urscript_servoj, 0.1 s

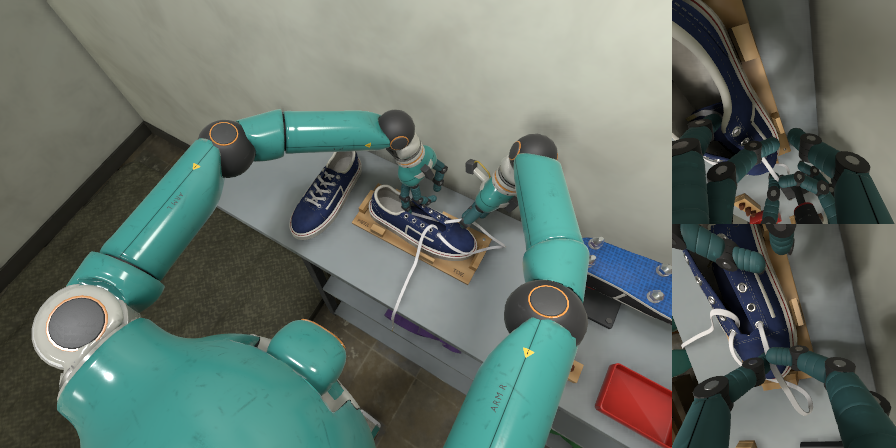R joints 90 25 -89 33 116 -81 38, 582 -101 871, -17 20 -96, 95 -24 -22, 14, tips 0 -17 146, 12 -8 134, -12 37 146. L joints 90 30 -87 61 -79 53 27, 600 0 883, 18 -34 -92, 92 -27 28, 37, tips 0 12 145, 12 -71 148, -12 -12 146. Torso joints 485. Base. Camera 144 -131 1693, 31 31 -90, 54 -84 -10
servoj([1.5725, 0.4299, -1.5468, 0.5803, 2.0297, -1.4136, 0.6558]) # right
rq_move(226) # right
set_thumb([0.000, -0.017, 0.146]) # right
set_index([0.012, -0.008, 0.134]) # right
set_middle([-0.012, 0.037, 0.146]) # right
servoj([1.5754, 0.5292, -1.5105, 1.0717, -1.3763, 0.9335, 0.4750]) # left
rq_move(181) # left
set_thumb([0.000, 0.012, 0.145]) # left
set_index([0.012, -0.071, 0.148]) # left
set_middle([-0.012, -0.012, 0.146]) # left
set_torso([0.485])
set_base([0.000, 0.000, 0.0000])

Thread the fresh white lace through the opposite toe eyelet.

servoj([1.5718, 0.4429, -1.5398, 0.5852, 2.0328, -1.4172, 0.6473]) # right
rq_move(228) # right
set_thumb([0.000, -0.016, 0.146]) # right
set_index([0.012, -0.008, 0.133]) # right
set_middle([-0.012, 0.038, 0.146]) # right
servoj([1.5748, 0.5289, -1.5108, 1.0716, -1.3769, 0.9331, 0.4740]) # left
set_thumb([0.000, 0.013, 0.146]) # left
set_index([0.012, -0.072, 0.147]) # left
set_base([0.000, 0.000, -0.0001])
